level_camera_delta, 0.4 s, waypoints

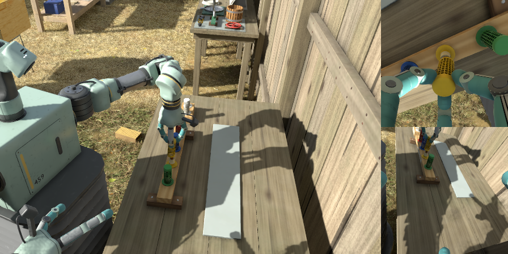R -201 597 425, 49 35 80, 82 12 -56, 142, tips 0 -82 147, 71 41 147, -71 41 147. L -36 716 883, 2 100 1, -2 1 -100, 21, tips 0 18 145, 17 -10 146, -15 -9 146. Base. Camera 877, 2 59 80, 100 -4 0

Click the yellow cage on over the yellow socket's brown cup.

R500500500500500500500 L499533500502500493485t500482491i477514485m522513486 B500500500
